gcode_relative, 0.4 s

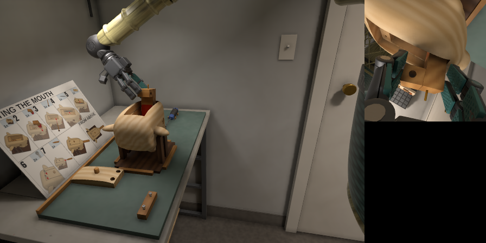R 784 -366 1069, -72 7 -69, 15 -95 -26, 65. Base. Camera 293 341 1329, 37 -83 -42, -92 -39 -4

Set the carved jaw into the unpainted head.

G91 G1 X-0.3 Y0.0 Z-0.2 A-0.2 B0.2 C0.0 S82.4
